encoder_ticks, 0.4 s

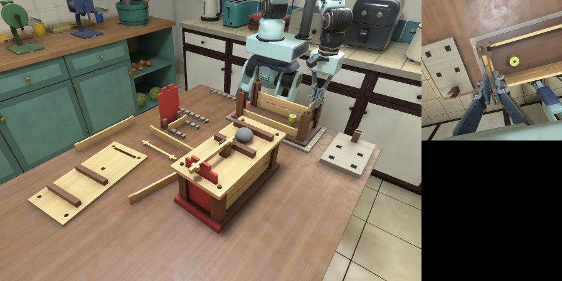R joints -45 43 2 83 -1 55 47, 425 417 161, -1 0 -100, 0 -100 0, 7. Torso joints 393. Base. Camera 1339 662 625, -62 -50 -60, -63 77 0
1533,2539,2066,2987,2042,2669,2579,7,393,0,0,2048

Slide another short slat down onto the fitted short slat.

1533,2580,2065,2998,2041,2617,2580,0,393,0,0,2048
